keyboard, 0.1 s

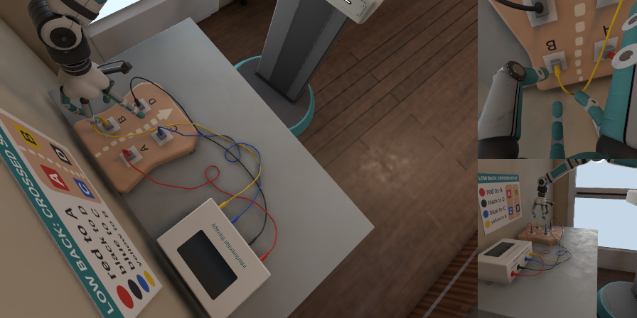R -310 652 325, -9 98 -16, -47 -18 -87, 54, tips 0 -34 147, 113 -37 129, 21 30 147, -20 28 147, -113 -37 129. Base. Camera 804, 11 95 28, 99 -11 0

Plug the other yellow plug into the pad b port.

> d1 r11 w2 x1 middle 0 -2 0
